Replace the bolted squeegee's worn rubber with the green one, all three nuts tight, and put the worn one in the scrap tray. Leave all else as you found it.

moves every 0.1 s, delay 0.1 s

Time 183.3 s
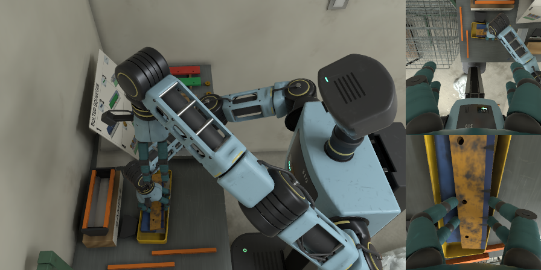C552 R459769379517599501598483507044t519470630i519530631m481530631r481470630e507696427 L474644352500600500495500600111t519566631i519434631m481434631r481566631e530626314

R502484500
R502488499
R501493500
hold
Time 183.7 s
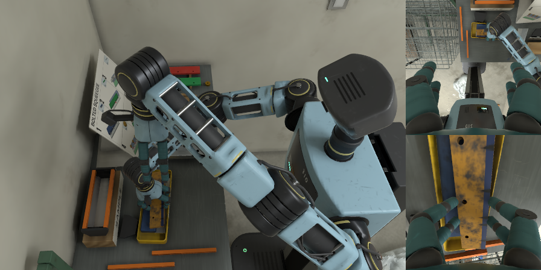C552 R459764379516599501598484507044t519470630i519530631m481530631r481470630e507695428 L474644352500600500495500600111t519566631i519434631m481434631r481566631e530626314

R501498500
hold
hold
R512494500501500502500
R524490501501501504500
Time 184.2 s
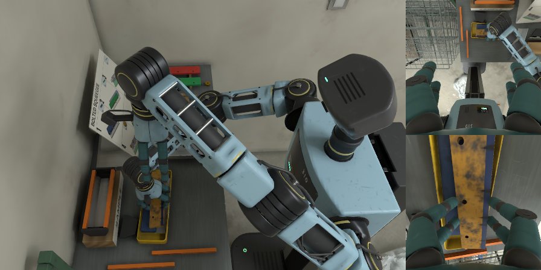C552 R459764379516599501598483507044t519470630i519530631m481530631r481470630e507694429 L474644352500600500495500600111t519566631i519434631m481434631r481566631e530626314

R544491501501501508500
R562496502501501510500
R574501502501501512500
R579505503501501511500
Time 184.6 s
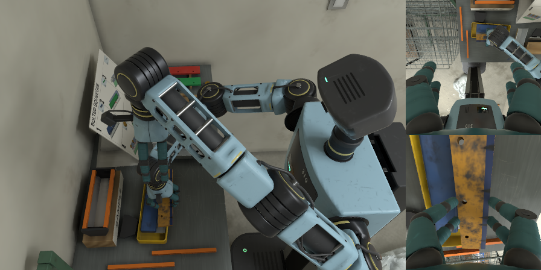C552 R472762379507600502600493506044t519470630i519530631m481530631r481470630e510695444 L474644352500600500495500600111t519566631i519434631m481434631r481566631e530626314

R579510503501500508500
R577515502
R570519502
R560521502
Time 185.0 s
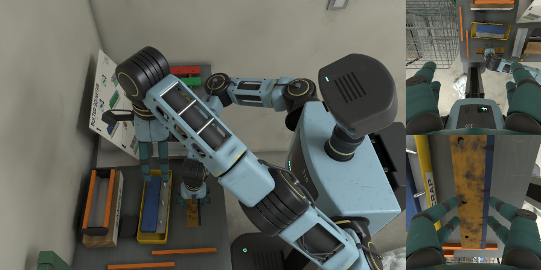C552 R497765380497600503600503506044t519470630i519530631m481530631r481470630e516698452 L474644352500600500495500600111t519566631i519434631m481434631r481566631e530626314

R542524502
R524525501
R510522500
R504516500
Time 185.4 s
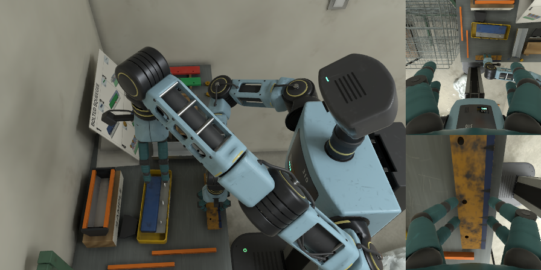C552 R510773381497600504600502506044t519470630i519530631m481530631r481470630e518703453 L474644352500600500495500600111t519566631i519434631m481434631r481566631e530626314

R501509500
hold
R501501499
hold
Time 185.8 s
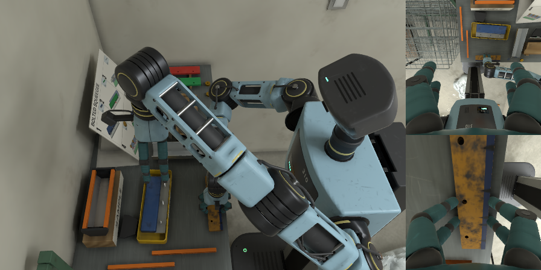C552 R510776381498600503600502506044t519470630i519530631m481530631r481469630e519703453 L474644352500600500495500600111t519566631i519434631m481434631r481566631e530626314

hold
R501499499500500500500
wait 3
R501500500t500513497i500478494m500479494r500522494
Rt500505499i500491498m500491498r500510498
Rt500499500i500501500m500501500r500499500
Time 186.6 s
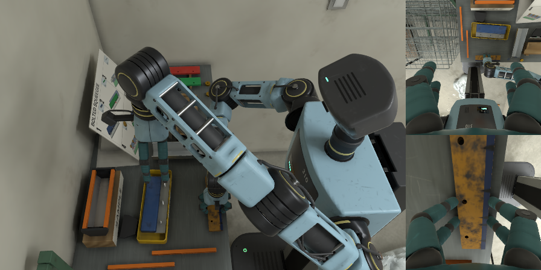C552 R510776381498600503600501506044t519469630i519530631m481530631r481469630e519703453 L474644352500600500495500600111t519566631i519434631m481434631r481566631e530626314

Rt500497500i500503500m500503500r500497500
Rt500496500i500504500m500505500r500496500
Rt500494500i500507500m500508500r500494500
Ri500506500m500508500
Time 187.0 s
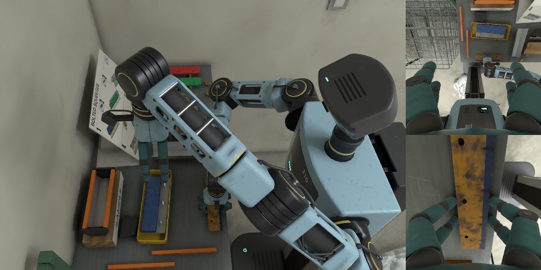C552 R510776381498600503600501506052t519465630i519533631m481533630r481466631e519703453 L474644352500600500495500600111t519566631i519434631m481434631r481566631e530626314

Rt500498501m500507501r500497501
Rm500505501
hold
R501499499m500503500
R501488499500500501500
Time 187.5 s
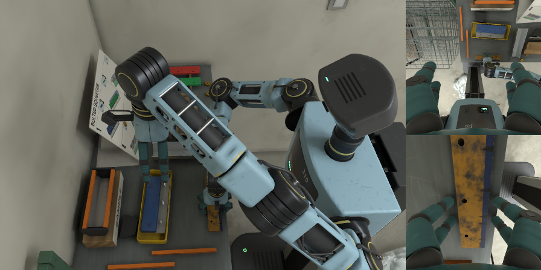C552 R510776381498600503600501506060t519462631i519538631m481540631r481462631e519703453 L474644352500600500495500600111t519566631i519434631m481434631r481566631e530626314

R500473499m500499500
R495457499500496501500m500497500
R488450499500488500500
R472458498500472499500
